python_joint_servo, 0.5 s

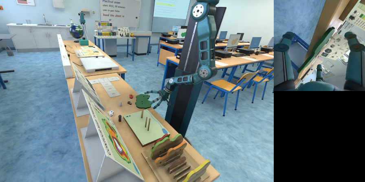R joints 109 -28 90 26 -54 -78, 176 -202 817, 63 -63 -46, 32 -32 89, 148, tips 0 -85 153, 73 42 153, -73 42 153. Torso joints 823. Base. Camera 1022 147 1407, -76 -43 -49, -53 85 7
arm.servo_j([1.900, -0.491, 1.566, 0.447, -0.941, -1.358])
arm.gripper.move(0.148)
arm.move_thumb(0.000, -0.085, 0.153)
arm.move_index(0.073, 0.042, 0.153)
arm.move_middle(-0.073, 0.042, 0.153)
torso.move(0.823)
base.move(0.000, 0.000, 0.000)

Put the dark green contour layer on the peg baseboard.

arm.servo_j([1.854, -0.527, 1.759, 0.292, -1.003, -1.595])
arm.gripper.move(0.147)
arm.move_thumb(0.000, -0.081, 0.153)
arm.move_index(0.070, 0.040, 0.153)
arm.move_middle(-0.070, 0.041, 0.153)
